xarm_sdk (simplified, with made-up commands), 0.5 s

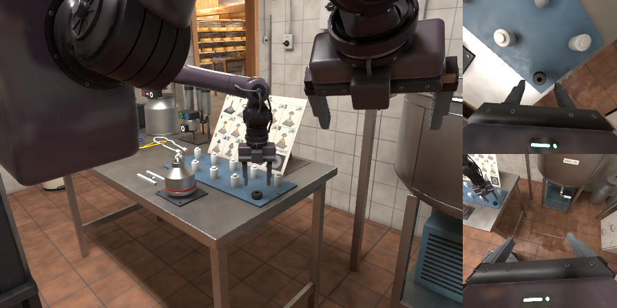R 272 -422 1153, 66 15 -73, 30 -95 8, 110. L 582 30 827, 0 0 -100, 64 -77 0, 60. Base. Camera -118 -564 1250, 66 67 -34, 70 -71 -4
right.set_servo_cartesian([272.0, -421.7, 1153.5, 173.8, -42.6, 21.8])
right.set_gripper_position(850)
left.set_servo_cartesian([582.5, 30.5, 826.6, -179.8, -0.2, 40.1])
left.set_gripper_position(462)
base.move(0.0, 0.0, 0.0)

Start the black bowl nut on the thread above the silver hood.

right.set_servo_cartesian([271.9, -421.5, 1153.5, 173.8, -42.6, 21.7])
left.set_servo_cartesian([581.7, 32.6, 826.7, -179.9, -0.2, 40.1])
base.move(0.1, 0.0, 0.0)
